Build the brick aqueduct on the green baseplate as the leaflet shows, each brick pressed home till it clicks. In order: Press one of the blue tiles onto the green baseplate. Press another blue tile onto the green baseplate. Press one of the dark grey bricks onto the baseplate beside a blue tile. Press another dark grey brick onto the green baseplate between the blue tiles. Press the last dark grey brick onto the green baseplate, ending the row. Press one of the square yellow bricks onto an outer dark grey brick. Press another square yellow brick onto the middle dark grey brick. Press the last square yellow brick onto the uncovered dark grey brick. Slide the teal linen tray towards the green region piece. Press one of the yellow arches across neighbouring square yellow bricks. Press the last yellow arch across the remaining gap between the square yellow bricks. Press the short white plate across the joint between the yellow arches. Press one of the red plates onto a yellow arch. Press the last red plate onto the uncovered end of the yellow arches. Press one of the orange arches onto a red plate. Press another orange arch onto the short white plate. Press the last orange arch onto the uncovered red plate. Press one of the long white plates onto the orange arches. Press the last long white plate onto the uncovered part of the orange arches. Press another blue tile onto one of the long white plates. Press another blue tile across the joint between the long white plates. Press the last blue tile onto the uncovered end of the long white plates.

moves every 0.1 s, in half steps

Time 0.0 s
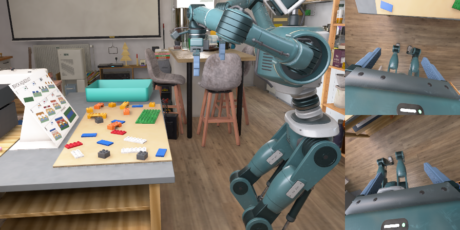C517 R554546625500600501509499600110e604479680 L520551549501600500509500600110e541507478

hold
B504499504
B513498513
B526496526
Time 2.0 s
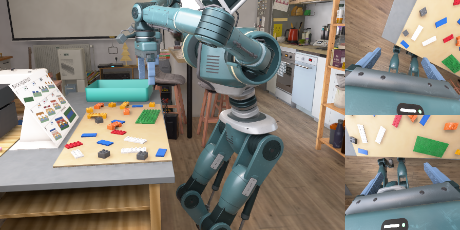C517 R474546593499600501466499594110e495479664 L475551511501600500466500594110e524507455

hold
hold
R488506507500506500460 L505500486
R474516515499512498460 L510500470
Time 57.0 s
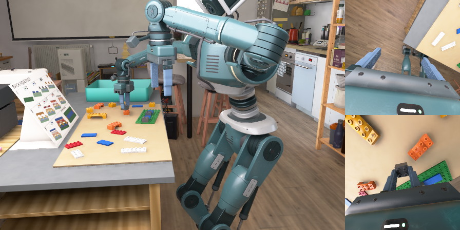C517 R436609644499600500545500589031e491536689 L489551473500600501466499594110e553516439

R585498561500468500500
R585502561500468500500e595478537
R585508564502470499500e597480530
R583510561502470499500e596480521
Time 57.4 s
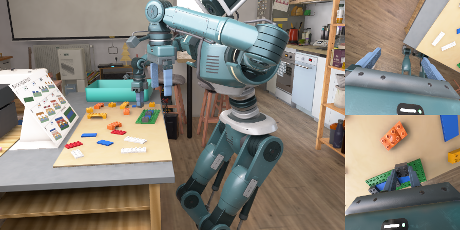C517 R455610657499600500524500597031e511531696 L489551473500600501466499594110e553517439

R571514552500474500500e581482512
R558520541502478499500
R539520528502484499500
R526518518499490498500
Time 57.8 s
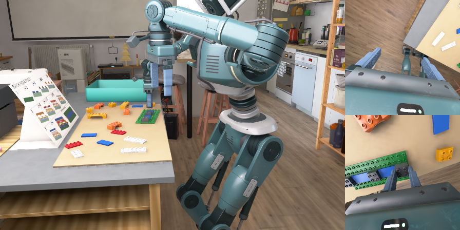C517 R466613664500600500510500600031e525528698 L489551473500600501466499594110e553516439

R512512509499494498500
R504504505500498500500
R500500500
hold
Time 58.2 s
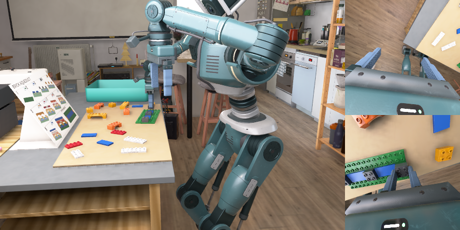C517 R467614665500600500508500600031e526527698 L489551473500600501466499594110e553516439

hold
R497506500
R497514500
R500514500
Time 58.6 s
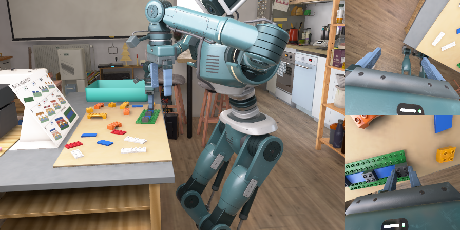C517 R467616665500600500508500600031e525527698 L489551473500600501466499594110e553516439

R500510500
R500506497
R501506494
R504508495
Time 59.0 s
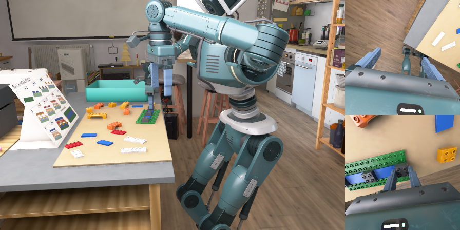C517 R467617665500600500508500600031e525527698 L489551473500600501466499594110e553516439

R505508496
R502510499
R499514498
R499524498
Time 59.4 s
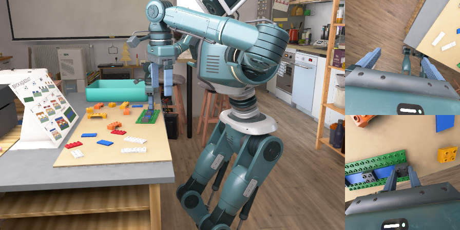C517 R467617665500600500508500600031e524527698 L489551473500600501466499594110e553516439

R500534500
R502536499
R502532499
R502516499
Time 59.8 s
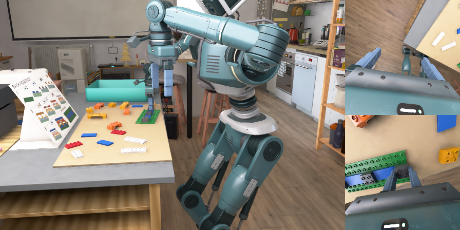C517 R467618664499600500508500600031e523527698 L489551473500600501466499594110e553516439

R503506500
R502504499
hold
R502502499
hold
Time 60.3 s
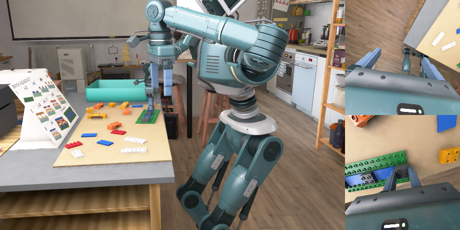C517 R467618664499600500508500600031e524527698 L489551473500600501466499594110e553516439

hold
R503504500
R504504499
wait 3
R500504500
R500508500
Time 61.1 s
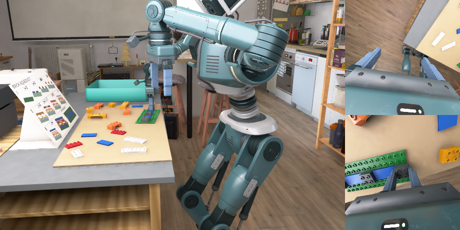C517 R467618664500600500508500600031e524527698 L489551473500600501466499594110e553516439

R500512500
R500520500
R502528499
R502530499
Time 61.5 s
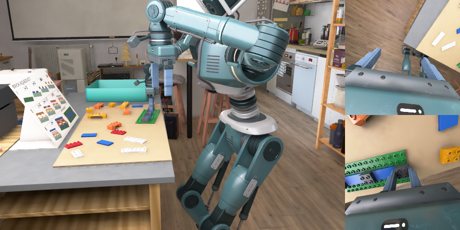C517 R467619664499600499508501600031e523527698 L489551473500600501466499594110e553516439

hold
R500520500
R502510499
R502508499
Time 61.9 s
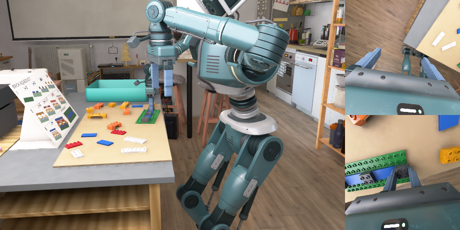C517 R467619664499600499508501600031e524527698 L489552473500600501466499594110e553517439

hold
hold
hold
R500504500
R497502500e498506501
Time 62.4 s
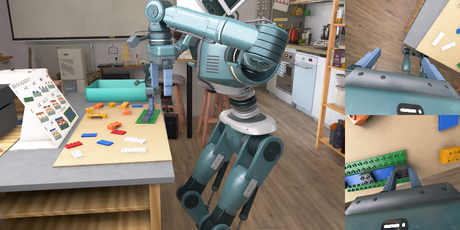C517 R467619664500600499508501600031e524527698 L489551473500600501466499594110e553516439

R500502500e504508502
R503502500e503504500
R503504500
R500508500
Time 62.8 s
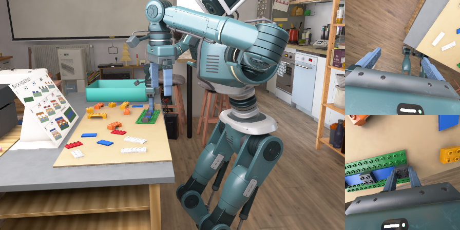C517 R467619664500600499508501600031e524528698 L489551473500600501466499594110e553516439

R500522500
R500536500
R500540500
R500538500
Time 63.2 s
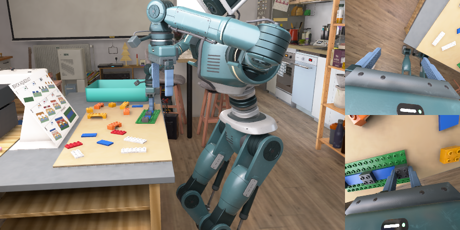C517 R467619664499600499508502600031e524528698 L490551472500600501466499594110e553516439

R497504502500500500500
hold
hold
hold
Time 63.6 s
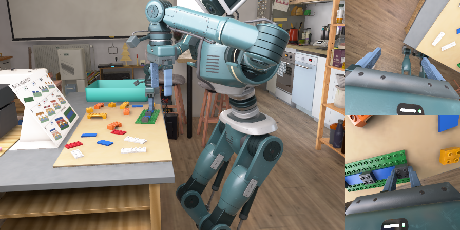C517 R467619665499600498508502600031e524528698 L489551473500600501466499594110e553516439

hold
R498502501503500498500
R498500501505500496510
R498500501504500499509
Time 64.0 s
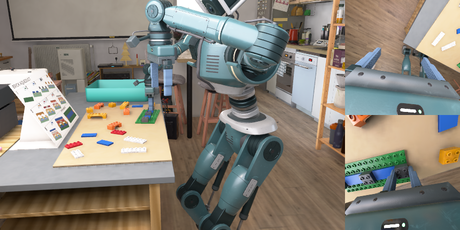C517 R467619665500600500508500600037e523528698 L489551473500600501466499594110e553516439

R500500500
hold
R500496500
R500478500
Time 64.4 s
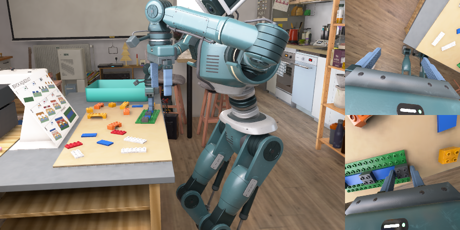C517 R467617665500600500508500600040e524527698 L489551473500600500466500594110e553516439

R500460500
R500468500
R500486500
hold
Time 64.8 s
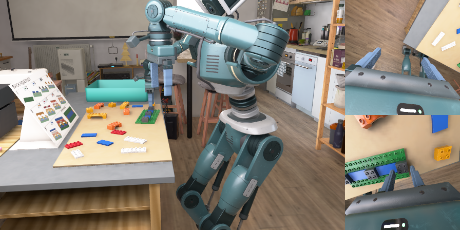C517 R467613665500600500508500600040e526527698 L489551473500600501466499594110e553516439

hold
R500502500500500500472
hold
hold
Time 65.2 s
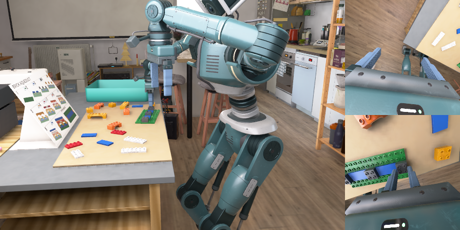C517 R467613665500600500508500600023e526527698 L489551473500600501466499594110e553516439

hold
R500500500
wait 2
R500508500
R500516500502500499500
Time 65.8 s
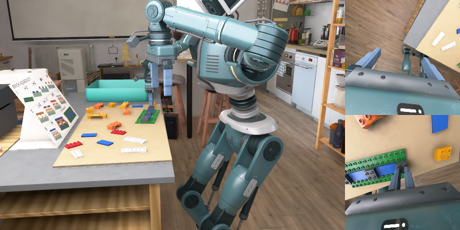C517 R467613665500600500508500600012e526527698 L489551473500600501466499594110e553516439

R500524500504500499500
R500526500504500499500
R498532501503500500500
R498536501
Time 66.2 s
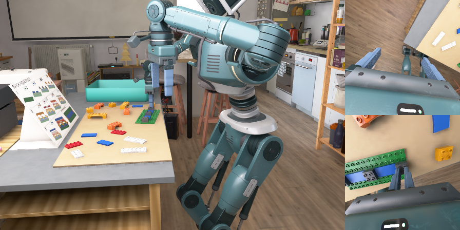C517 R467614665500600503508497600011e524527698 L489551472500600501466499594110e553516439

R500538503496500498500
R500538503489500498500
R497504502502500499503
R497504502507500500503
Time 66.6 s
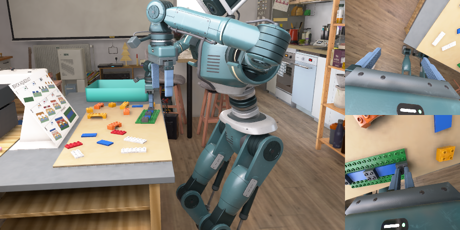C517 R467614665500600500508500600012e525526698 L489552472500600501466499594110e553516438

L497498502
R500504500501500502497
hold
R500500503500500500533
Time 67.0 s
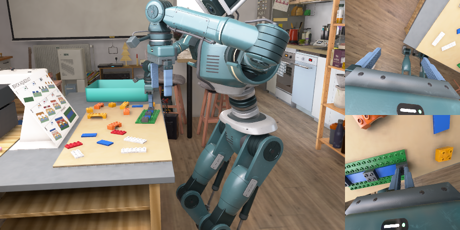C517 R466614664500600503508498600011e524526698 L489551473500600501466499594110e553516439

R500482503497500500500
R500464500496500501500
R500454497
R500460500
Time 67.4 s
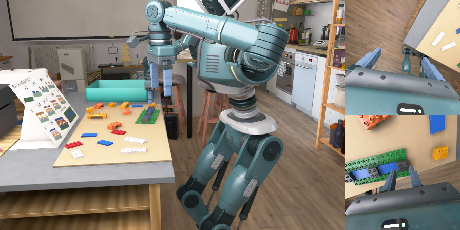C517 R466608665499600500508500600039e527525698 L489551473500600501466499594110e553516439

R500476500
hold
R500500500
hold
hold
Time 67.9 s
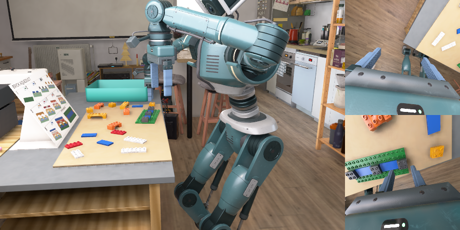C517 R466605665500600500508500600044e529525698 L489551473500600501466499594110e553516439

hold
B499498501
B496494503
B493489507
B490483510
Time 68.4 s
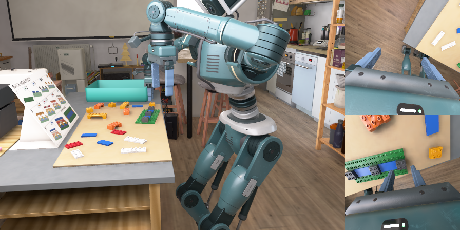C517 R466605666500600500507500600044e528525700 L490552475500600501465499594110e555516441

B487477513
B484473516
B481470518
B480466520
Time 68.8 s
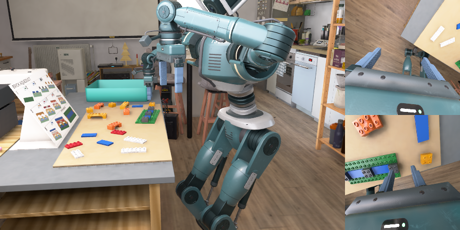C517 R464605674500600500503500600044e525525711 L497551484500600501461499592110e563516453

B479464521
B478462523
B477462523
B478462523
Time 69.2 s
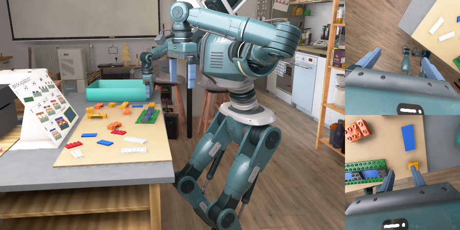C517 R460605687500600500495500600044e517525730 L507551500500600501454499589110e576516477

B479463522
B480465520
B481468519
B483472517
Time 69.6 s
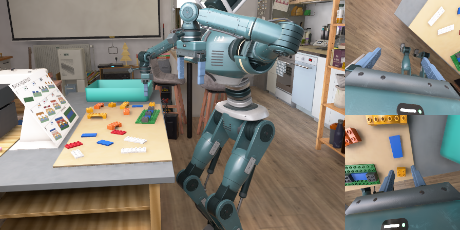C517 R457605697500600500490500600044e512525740 L513551512500600500450500586110e582516490

B485476515
B488481512
B491486509
B495491505
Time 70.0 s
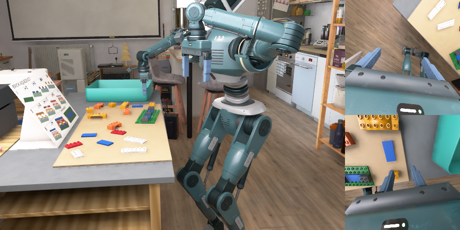C517 R454605703500600500486500599044e508525748 L517551520500600500447500585110e588516500

hold
hold
B499499501
B498498502
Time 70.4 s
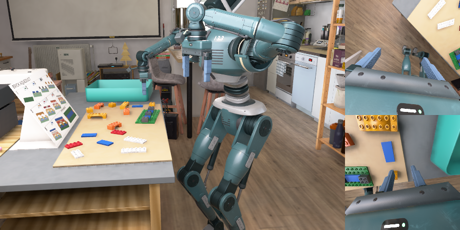C517 R454605703500600500486500599044e507525750 L518552521500600501446499584110e588516502

B498496502
B498496502
B497495503
B496494503
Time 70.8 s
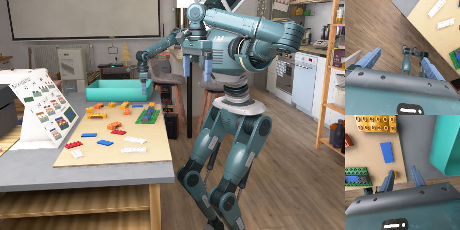C517 R453605704500600500485500599044e506525751 L518552523500600501446499584110e589516504

B496493504
B496493504
B495493505
B495492505
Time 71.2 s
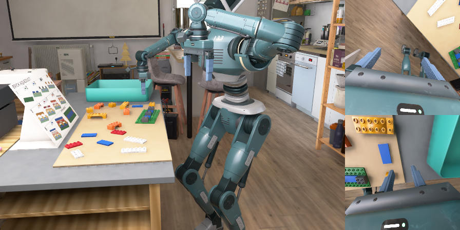C517 R452605707500600500484500599044e505525753 L519552525500600501445499583110e590516507

B495491505
B495491505
B494491505
B494491506
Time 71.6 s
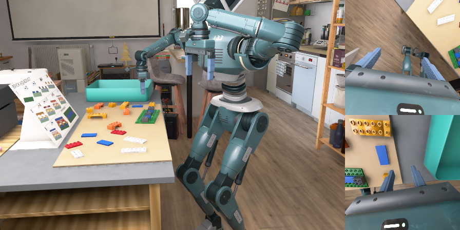C517 R451605709500600500483500598044e503525757 L521552529500600500443499582110e592516512

B494490506
B494490506
B494491505
B495491505
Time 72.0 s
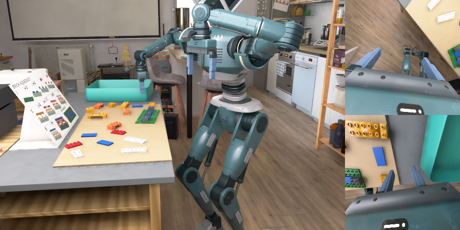C517 R450605712500600500481500598044e501525761 L523551533500600500442500581110e594516517

B495491505
B495491506
B495492505
B495493505
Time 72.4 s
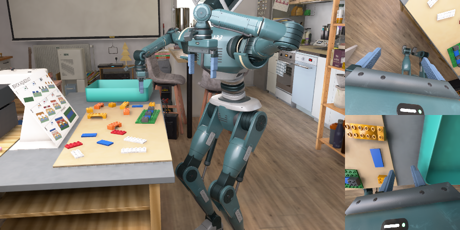C517 R448605714500600500480500598044e499525764 L524551537500600500441500581110e595516522

B496493504
B496494504
B497494503
B497495503
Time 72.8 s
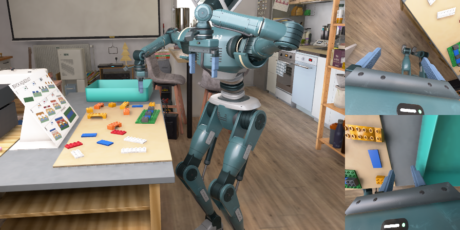C517 R447605716500600500478500598044e497525766 L525551540500600500440500580110e597516526

B498496502
B498497502
hold
B499499501
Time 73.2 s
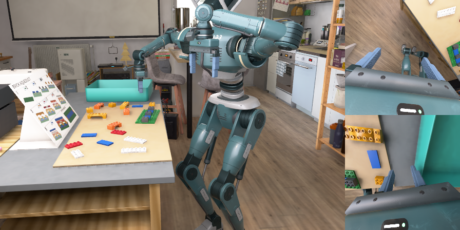C517 R447605717500600500478500598044e496525767 L526551541500600500439500580110e597516527

hold
hold
B500499500
hold
B499499501
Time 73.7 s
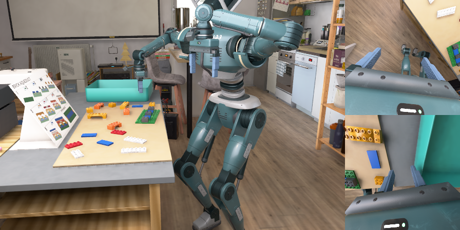C517 R447605717500600500478500597044e496525768 L525551541500600500439500580110e597516528

B498499501
B498498501
B499498501
B499497502
